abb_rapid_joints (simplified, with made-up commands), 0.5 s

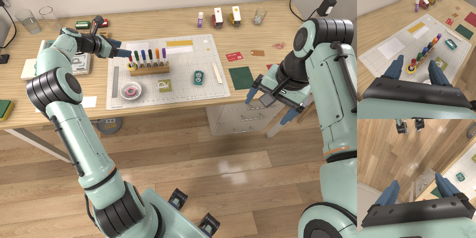R joints -47 28 -14 64 -15 92 33, 363 12 1077, 0 0 -100, 0 100 0, 94. L joints 69 30 18 64 43 54 87, 379 628 924, 76 -13 -64, -18 -98 0, 66. Torso joints 267. Camera 7 38 1528, 37 28 -89, 61 -79 0
T_ROB_R: MoveAbsJ [-47.3,28.4,-13.6,64.0,-15.1,92.2,33.4], v10, fine, tool0;
T_ROB_R: g_MoveTo 94.0;
T_ROB_L: MoveAbsJ [68.7,29.9,18.4,64.0,42.6,54.4,87.0], v10, fine, tool0;
T_ROB_L: g_MoveTo 65.9;
Set_torso [266.6];

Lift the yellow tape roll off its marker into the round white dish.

T_ROB_L: MoveAbsJ [66.8,41.9,18.7,61.1,44.1,47.7,79.5], v200, fine, tool0;
